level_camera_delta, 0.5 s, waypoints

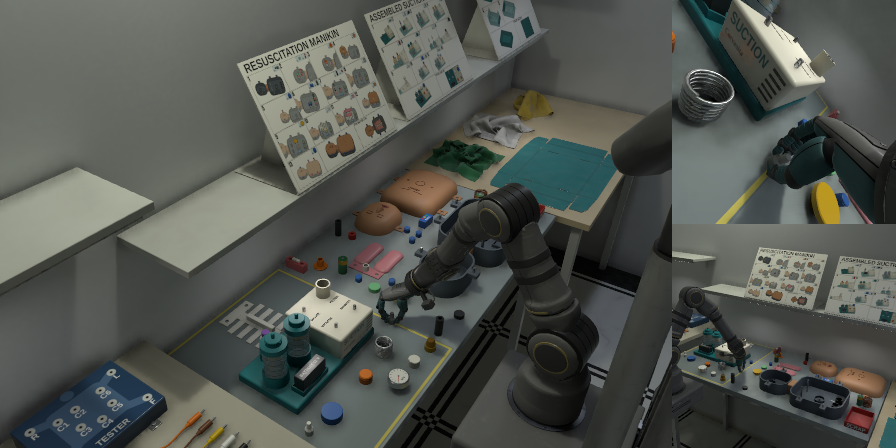R 134 1003 1101, 0 100 0, -94 0 35, 12, tips 13 26 104, 20 50 105, 6 51 105. Base. Camera 1018, 0 55 84, 100 0 0

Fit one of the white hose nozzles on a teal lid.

R468414487502501501488t501509498i499495499m500497499 B500500500
